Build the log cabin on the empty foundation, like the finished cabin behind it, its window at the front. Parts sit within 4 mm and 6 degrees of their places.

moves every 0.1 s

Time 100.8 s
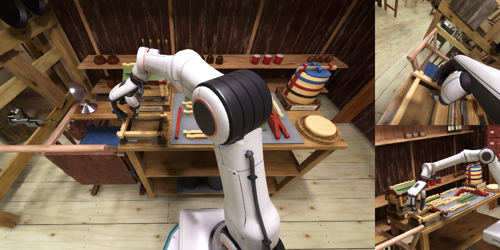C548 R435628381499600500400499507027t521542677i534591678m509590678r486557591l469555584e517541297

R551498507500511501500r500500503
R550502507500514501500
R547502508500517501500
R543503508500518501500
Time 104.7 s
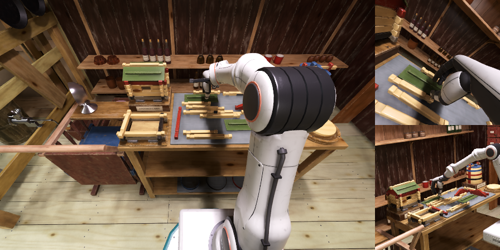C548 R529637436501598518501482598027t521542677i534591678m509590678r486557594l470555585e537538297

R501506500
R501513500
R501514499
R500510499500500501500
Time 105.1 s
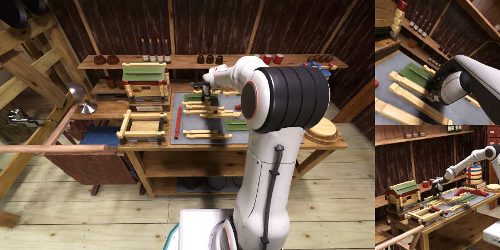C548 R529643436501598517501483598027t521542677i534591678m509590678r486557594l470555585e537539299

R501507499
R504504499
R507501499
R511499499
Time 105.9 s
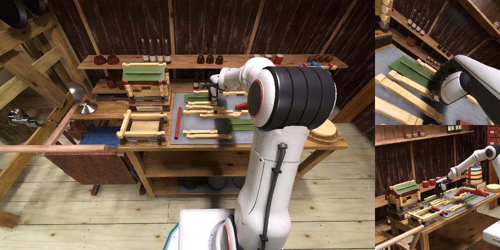C548 R540644436500598517501483598027t521542677i534591678m509590678r486557594l470555585e540540300

R528499499
R529500499
R530500499
R529499499t500501500
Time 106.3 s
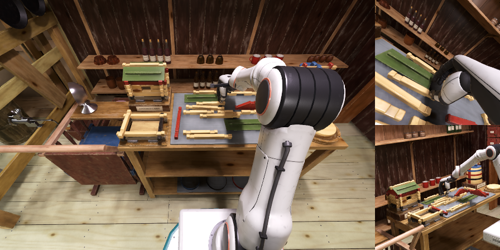C548 R552645436500599517501483599027t521542677i534591678m509590678r486557594l470555585e544540301

R528499499
R529499500
R528499499
R528499499
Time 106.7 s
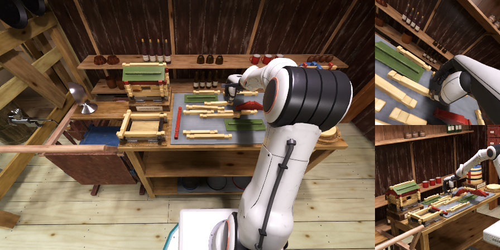C548 R563644436500598517501483598026t521543677i534591678m509590678r486557594l470555585e548541302

R526499499t500499500
R517499499
hold
hold
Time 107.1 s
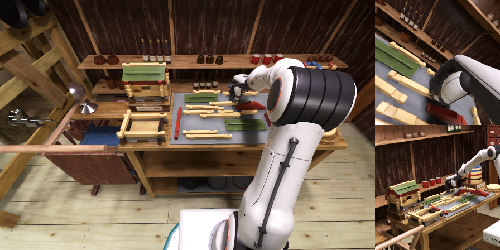C548 R570644436500598517501483598027t521543677i534591678m509590678r486557594l470555585e550542303

hold
R498493499t500501500i500499500m500499500
R495488497499500499500
R488490495496499499500
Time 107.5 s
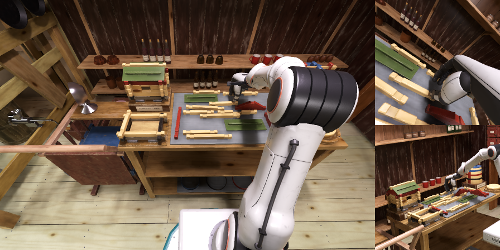C548 R569641435500599516501484599025t521543677i534590678m509590678r486557594l470555585e549541301

R482496493492497500500
R480500493489497500500
R481501493489498499500
R484504493493498499500
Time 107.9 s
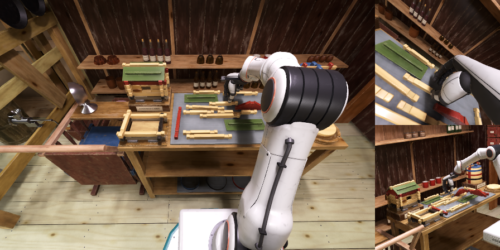C548 R560642432501600502497498600025t521543677i534590678m509590678r486557594l470555585e547542303

R487507494496498500500
R493511496
R497513498
R500513499
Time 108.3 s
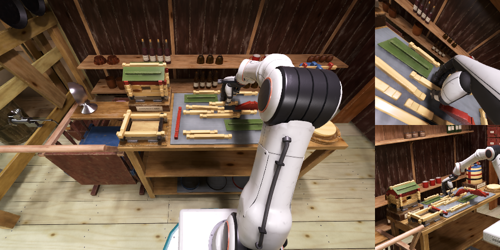C548 R558647431501600499496501600025t521543677i534590678m509590678r486557594l470555585e546542304

R501511499
R501506499
R500501499
hold
Rt500502500i500496500m500498500
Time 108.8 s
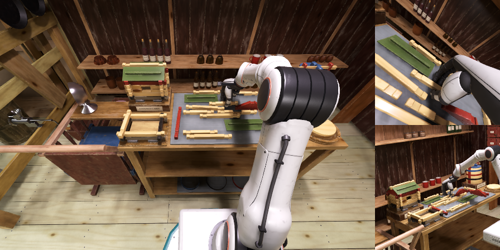C548 R558650431500600499496501600025t521543677i534590678m509590678r486557594l470555585e547543305

Rt500504500i500494500m500496500
Rt500504500i500494499m500496500
Rt500504500i500494499m500496500
Rt500501500i500499500m500496500
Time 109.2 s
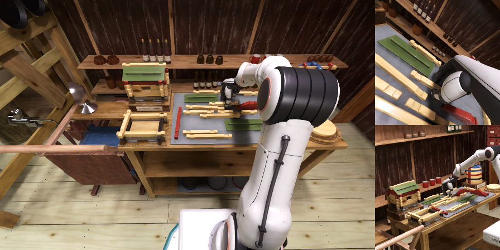C548 R558650431500600499496501600016t521547677i534584678m509585678r486557594l470555585e547543305

Rt500499500m500496500
Rt500504499i499498500m500499500
Rt501512497i499495498m500497498r500501497l501501497
Rt502519495i499492497m500495497r500500496l501501496
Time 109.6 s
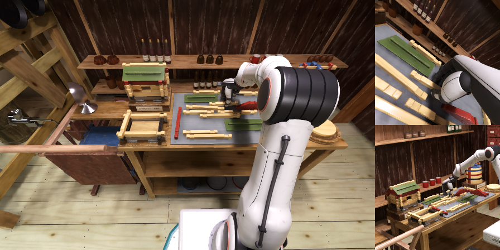C548 R558650431500600499496501600014t521547677i533583678m509584678r486557593l470555584e547543305

Rt502519494i499491497m499492496r500500496
Ri498490497r500500496l501501496
Rm499491496r500500496
Rr500500496l501501497
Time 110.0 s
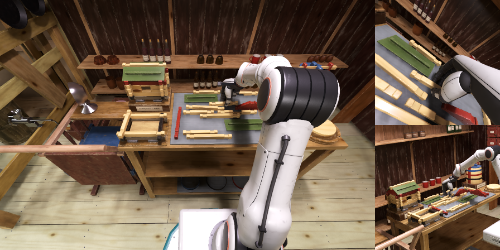C548 R558650431500600499496501600013t521549676i534583678m508584678r486557587l470557579e547543305

Rr499501496l500501497
hold
Rr500501496l500501497
hold
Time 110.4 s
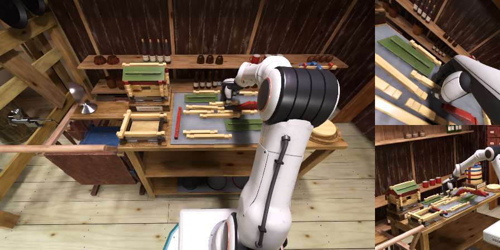C548 R558650431500600499496501600013t521549676i533583678m509584677r486558583l470558575e547543305

R500498499r500501497l500501497
R500488499
R498478498r499502498
R485474491500498500500
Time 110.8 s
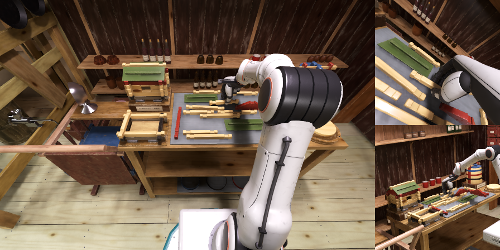C548 R558645430500600500496500600013t521549676i533583678m509584677r486559580l469559573e546542303

R470479483500496500500
R460485478500491499500
R457490476500485500500
R461494478499482500500
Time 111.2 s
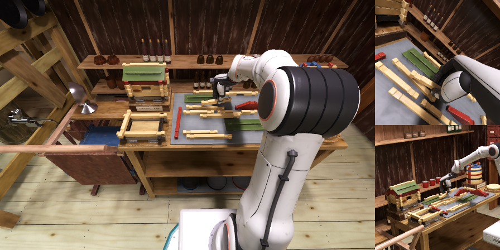C548 R542638422501600500482500598013t521549676i533583678m509584677r486560580l469559573e542537294

R467495482499481501500
R469496484499481502500
R471496483499481501500
R471496483499481501500
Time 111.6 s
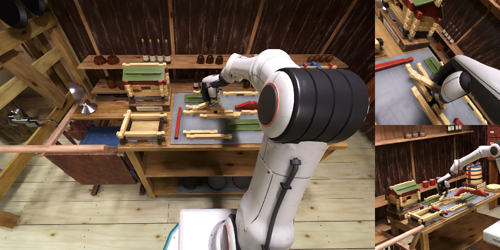C548 R528637415502600500456501590013t521549676i533583678m509584677r486560580l469559573e540536291

R471495483499481502500
R472495484500481502500
R472495484500481501500
R471496484499481501500
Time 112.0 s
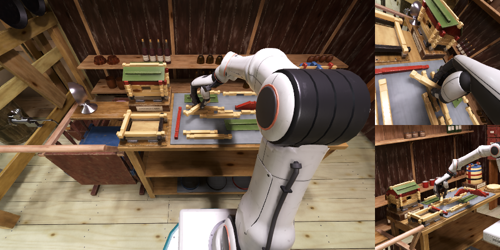C548 R517635409501600501435500576013t521549676i533583678m509584677r486560580l469559573e539535290

R470496484499481501500
R471496484499481501500
R471496484499481501500
R471496484499481501500
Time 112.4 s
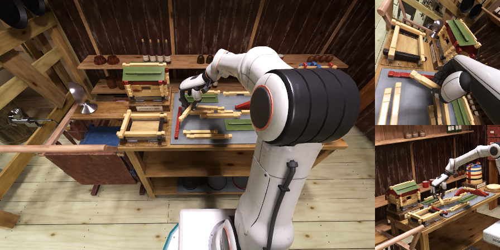C548 R504633402501600501416501554013t521549676i533583678m509584677r486560580l469559573e537536291

R471495484499481501500
R471495483499481501500
R470495483499481501500
R466496481499481501500
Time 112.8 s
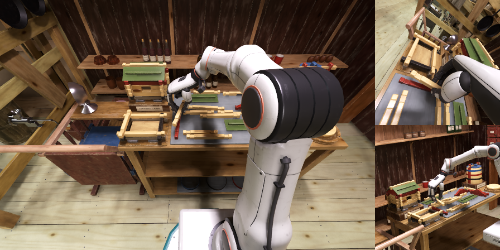C548 R489631395501600500403501525013t521549676i533583678m509584677r486560580l469559573e534537293

R461495479499482501500
R459495477499486501500
R461496478499491501500
R472502484500495501500
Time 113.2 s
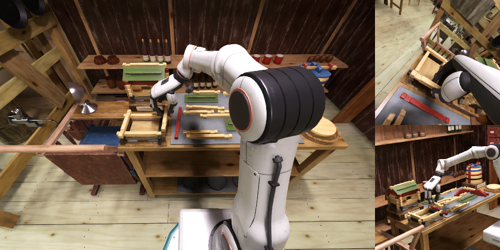C548 R472630386501600500400501504013t521549676i533583678m509584677r486560580l469559573e530537294

R484507490
R493506495
hold
hold
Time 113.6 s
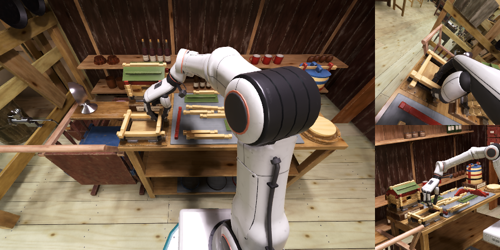C548 R467632383500600500400500502013t521549676i533583678m509584677r486560580l469559573e528537293

hold
Rt501517495r500501499
R501500499
R501503500499500501500
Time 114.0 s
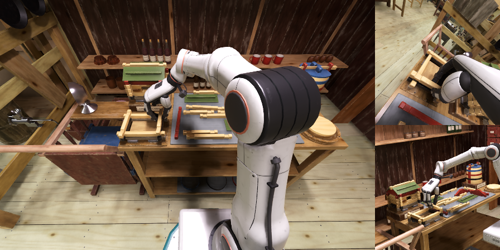C548 R467632383500600500400500502013t521549676i533583678m509583677r486561579l469559572e529537293

R501506500
R501508500499500501500
R500508499
R501507499
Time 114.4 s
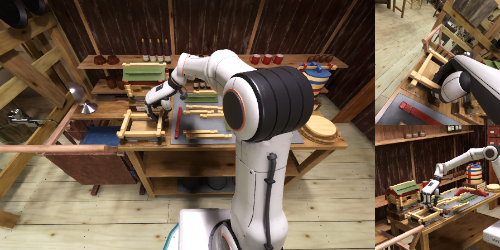C548 R467636383499600498400499502013t521549676i533583678m509583677r486561579l469559572e528538295

R501506499
R501503499
hold
hold
R500501499501499500500t501509497i499495498m500496498
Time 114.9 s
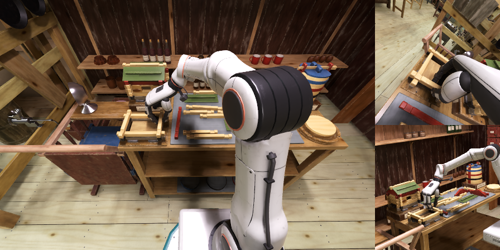C548 R467637383498600498400499502013t521549676i533582678m509583677r486561579l469559572e528538296

Rt500501500i500499500m500499500
Rt500499500i500501500m500501500
Rt500499500i500502500m500502500
Rt500499500i500503500m500503500
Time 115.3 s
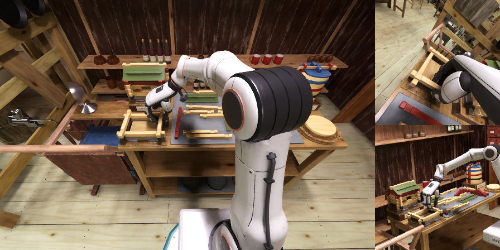C548 R467638383499600499400499501017t521546677i533584678m509585677r486561579l469559572e528538296

Rt500498500i500503500m500503500
Rt500495500i500506500m500505500r500500504l501498503
Rt501496500r500498505l501496505
Rr500497510l501497508
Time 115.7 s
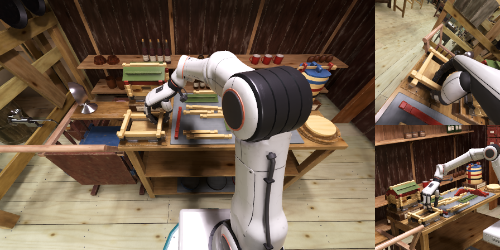C548 R467638383499600499400499501027t521542677i533590678m509590677r486559584l470556576e528538296

R501496499t501500500i501500500l500499504
R501487499t500501500i500499500r500500505l500500502
R504478502501501500500r500500503l501500502
R517476510500504500500r500500503
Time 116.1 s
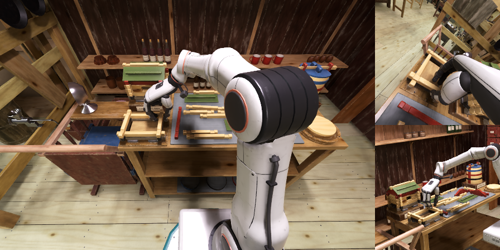C548 R468631384499600500400499503026t521543677i534590678m509590677r486558591l470556581e529537294

R529482517500509500500r500500503l501500502
R532492519500514500500r500499502l500500503
R528499517500518500500
R523502514500519499500
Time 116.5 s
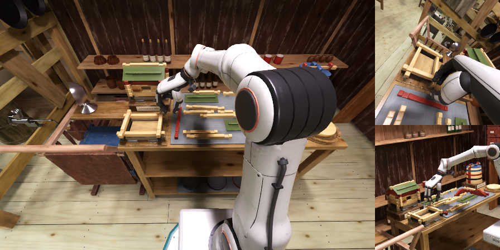C548 R481629392498600499403499525026t521543677i533590678m509590677r486557594l470555584e532536292

R520502512500519499500
R519502511501519499500
R519502511501519500500
R517502510501519500500
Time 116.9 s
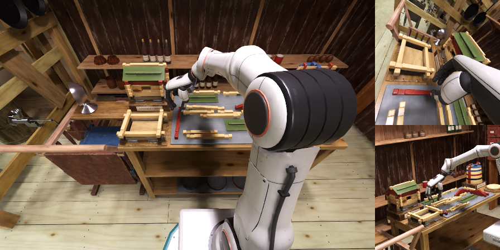C548 R489630398498600499414499552026t521543677i533590678m509590677r486557594l470556584e534535289

R518503510501519499500
R518502511501519499500
R519502511501519499500
R518502511501519499500
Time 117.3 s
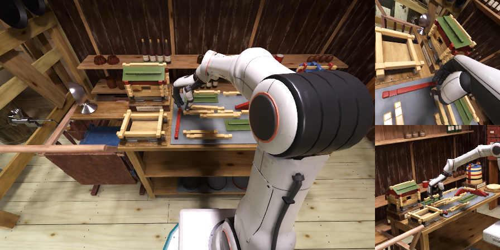C548 R497632403499600499433500574026t521543677i533590678m509590677r486557594l470556584e535534285

R517502510501518499500
R518502511501519499500
R518503511501519499500
R518503511501518499500
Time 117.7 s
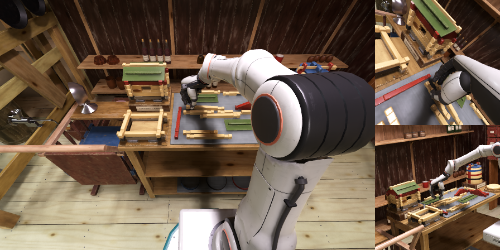C548 R504633408499600500457500590026t521543677i533590678m509590677r486557594l470556584e535533284

R518502511501519499500
R518502511500519499500
R517503511500519499500
R519503512501519499500
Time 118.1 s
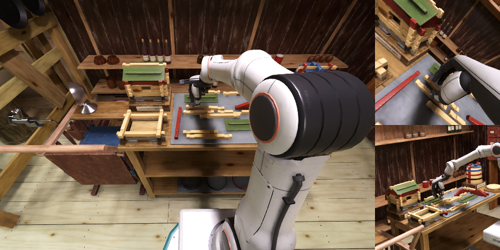C548 R512634413499600499484500599026t521543677i533590678m509590677r486557594l470556584e535534285

R522503513501518499500
R527505517500517499500
R529508518500514499500
R524511515501508499500
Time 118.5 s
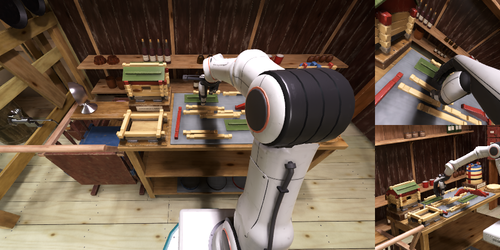C548 R524637420499600499507501600026t521543677i533590678m509590677r486557594l470556584e535536290

R516511509501503499500
R508506504
hold
hold
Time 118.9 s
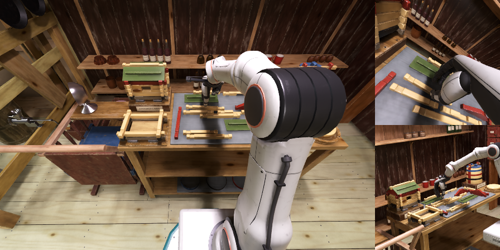C548 R527640422500600500508500600026t521543677i533590678m509590677r486557594l470556584e536537293

hold
R500505499499501499500
R500509499
R500511499
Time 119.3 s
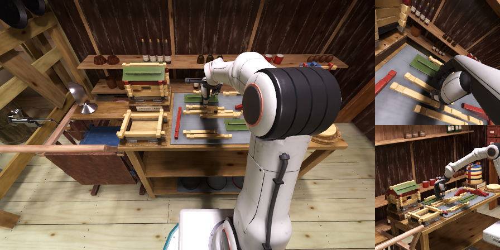C548 R527642422501600499509501600026t521543677i533590678m509590677r486557594l470556584e535537294

R500510499
R500509499
R500505500
R501502502
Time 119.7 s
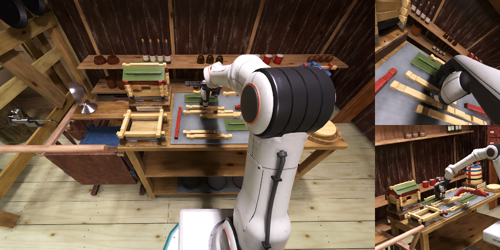C548 R526646423501600499509501600026t521543677i533590678m509590677r486557594l470556584e535538296

R501500504
R502499507
R501499507
R501499504
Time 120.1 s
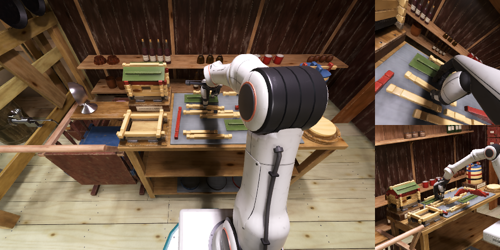C548 R527646426501600499509501600026t521543677i533590678m509590677r486557594l470556584e535539299

hold
hold
hold
R500499496500501501500m500499501
R500500493500502501500
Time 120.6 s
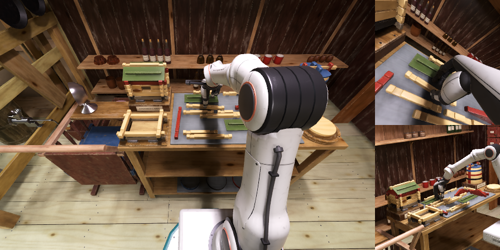C548 R527646425500600499510501600026t521543677i533590678m509590678r486557594l470556584e535539298

R501502494m500499500
R501505496
R501507498
R500508499
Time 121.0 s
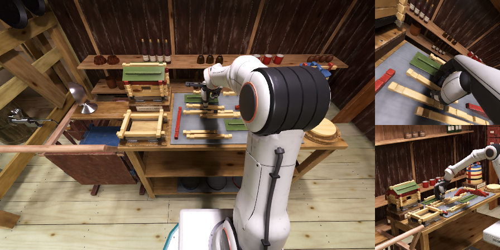C548 R527648424500600499511501599025t521543677i533590678m509589678r486557594l470556584e535539298

hold
hold
hold
R501499499t500503500i500497500m500498500
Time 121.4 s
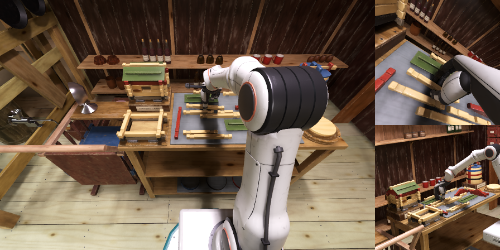C548 R527650424500600499511501599025t521543677i533590678m509589678r486557594l470556584e535539298

Rt500505500i500495500m500495500
Rt500505500i500495500
Rt500505500i500495500m500495500
Rt499500500i500494500m500495500
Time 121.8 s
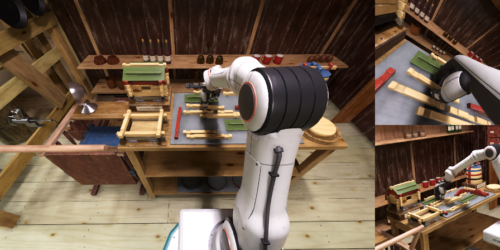C548 R527650424500600499511501599016t522547677i534585678m509585678r486557594l470556584e535539299

Rt500504499i500498499m500499499
Rt501512496i499496498m500497498r500501497l501500498
Rt502520494i499494497m500495497r500500496l501501496
Rt502519494i498492497m500492497r500500496
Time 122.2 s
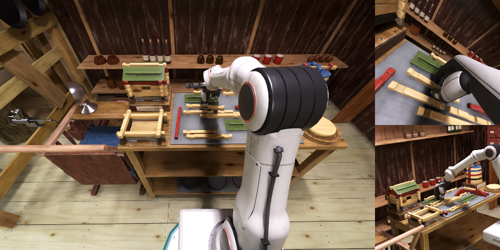C548 R527650424500600499511501599013t522549676i534584678m509584678r486557591l470556582e535539299

R500499499i498491497m499491496r500500496l501501496
Rr500500496l501501497
Rr500500496l500501497
Rr499501496l500501497
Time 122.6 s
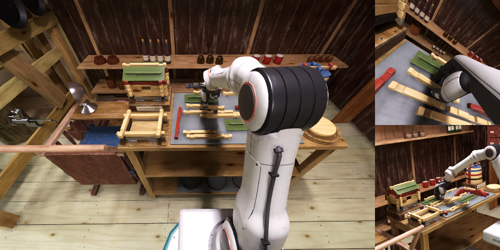C548 R527650424500600499511501599013t522550676i533584678m508584677r486557586l470557578e535539299

hold
Rr500501496l500501497
R501497499
R501489499r500501497l500501497
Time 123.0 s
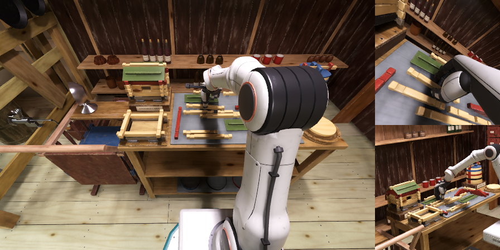C548 R527650424500600499511501599013t522550676i533584678m508584677r486558582l469558575e535539298

R500479498
R496468494r499502498
R491462489
R482463479500499500500
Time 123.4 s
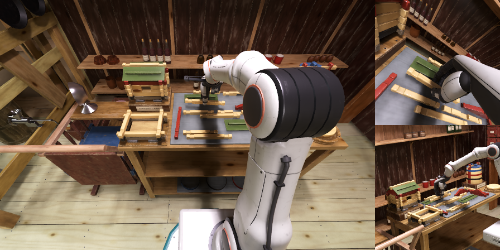C548 R525637421500600499511501599013t522550676i533584678m508584677r486560580l469559572e535536292

R473471470r500502499
R467479465500499500500
R464487465499498500500
R461492465499497501500
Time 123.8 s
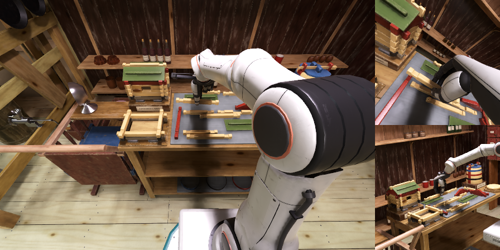C548 R514628410500600500510500600013t522550676i533584678m508584677r486561579l469559572e534532278

R458494467499497501500
R456495471499497500500
R453496476498497500500
R451497481498497501500
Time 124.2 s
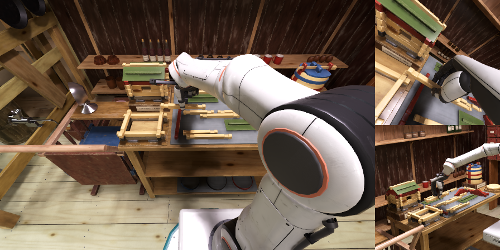C548 R493625396501600500505500600013t522550676i533584678m508584677r486561579l469559572e534531271

R449496487
R448496492499498501500
R449497497500497501500
R449497500500497501500
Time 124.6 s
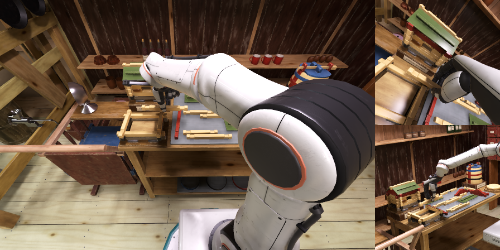C548 R470624393500600500502500600013t522550676i533584678m508584677r486561579l469559572e528532276

R448498503
R454502505
R461507505500499501500
R475512503
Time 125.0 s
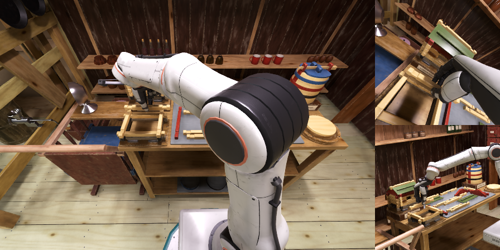C548 R450625395501600499500501600013t522550676i533584678m508584677r486561579l469559572e518536284

R487514501
R496509500
hold
hold
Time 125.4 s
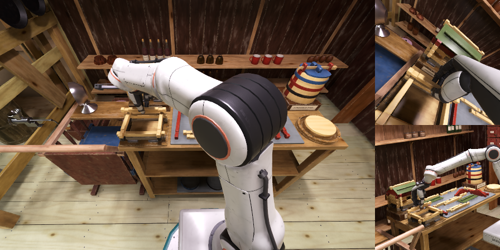C548 R446629395500600499500501600013t522550676i533584678m508584677r486561579l469559572e516537286

hold
hold
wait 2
R502499499
hold
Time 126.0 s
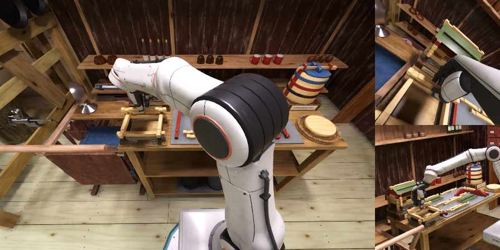C548 R447629395500600499500501600013t522550676i533584678m508584677r486561579l469559572e516537286

hold
hold
R501501500500499501500
R500504501
R501507500
